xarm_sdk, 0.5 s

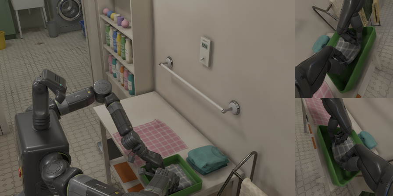R 493 -218 771, -3 10 -99, 74 68 5, 0, tips 15 38 126, 21 51 126, 4 52 127, -12 47 121, -28 49 109. L 495 -117 770, 4 -2 -100, -82 57 -4, 0, tips 18 -46 121, 21 -61 126, 4 -58 125, -13 -53 122, -28 -54 109. Base. Camera 1 -1091 1841, 37 78 -50, 90 -44 -2
right.set_servo_cartesian([493.0, -217.9, 770.5, 177.3, -5.2, 132.8])
right.set_gripper_position(0)
right.move_thumb(15.4, 38.0, 125.6)
right.move_index(21.3, 51.5, 126.0)
right.move_middle(3.7, 52.5, 127.1)
right.move_ring(-12.3, 47.1, 121.2)
right.move_little(-27.8, 49.2, 109.2)
left.set_servo_cartesian([495.4, -117.4, 770.2, -177.5, 0.2, -125.1])
left.set_gripper_position(0)
left.move_thumb(17.9, -46.2, 121.2)
left.move_index(21.0, -60.6, 126.1)
left.move_middle(3.6, -58.4, 125.4)
left.move_ring(-13.1, -53.3, 121.8)
left.move_little(-27.9, -54.4, 109.4)
base.move(0.0, 0.0, 0.0)

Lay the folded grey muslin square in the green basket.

right.set_servo_cartesian([493.0, -218.7, 768.8, 178.1, -5.3, 132.7])
right.set_gripper_position(192)
right.move_thumb(14.8, 27.2, 124.2)
right.move_index(20.9, 65.1, 125.1)
right.move_middle(3.9, 65.4, 125.1)
right.move_ring(-12.0, 62.5, 121.0)
right.move_little(-28.2, 64.9, 109.7)
left.set_servo_cartesian([495.8, -116.6, 768.4, -178.0, 0.1, -125.0])
left.set_gripper_position(187)
left.move_thumb(14.8, -27.4, 124.6)
left.move_index(20.8, -63.9, 125.4)
left.move_middle(4.0, -64.0, 125.3)
left.move_ring(-12.2, -63.9, 121.9)
left.move_little(-27.8, -66.2, 109.4)
